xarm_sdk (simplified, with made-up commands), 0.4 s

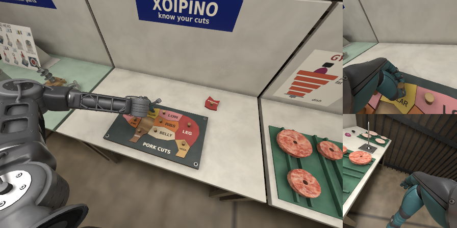R 360 -388 247, 15 13 -98, 21 -97 -9, 96, tips 15 -12 123, 21 106 124, 4 106 125, -13 107 122. L 471 448 46, 32 -10 -94, -31 -95 0, 13, tips 15 -31 125, 24 -59 126, 6 -59 125, -10 -43 56. Base. Head 43 55. Camera 213 50 646, 42 40 -82, 69 -73 0
right.set_servo_cartesian([360.3, -388.4, 246.6, -174.7, -10.1, 11.3])
right.set_gripper_position(850)
right.move_thumb(14.9, -12.0, 123.1)
right.move_index(21.1, 105.6, 124.2)
right.move_middle(3.9, 106.3, 125.3)
right.move_ring(-12.6, 106.7, 121.6)
left.set_servo_cartesian([470.5, 448.5, 46.3, -179.7, -19.4, -18.0])
left.set_gripper_position(119)
left.move_thumb(14.6, -31.0, 124.7)
left.move_index(24.1, -59.4, 126.0)
left.move_middle(6.3, -59.4, 125.4)
left.move_ring(-9.8, -42.6, 55.7)
base.move(0.0, 0.0, 0.0)
head.move(43.4, 54.7)

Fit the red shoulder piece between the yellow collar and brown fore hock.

right.set_servo_cartesian([360.4, -388.3, 246.7, -174.7, -10.1, 11.3])
left.set_servo_cartesian([485.4, 435.9, 90.9, -179.5, -20.1, -17.1])
left.set_gripper_position(416)
left.move_thumb(14.7, -15.9, 124.5)
left.move_index(24.0, -78.2, 125.9)
left.move_middle(6.3, -78.4, 124.4)
left.move_ring(-9.8, -40.4, 64.0)
base.move(0.1, -0.2, 0.0)
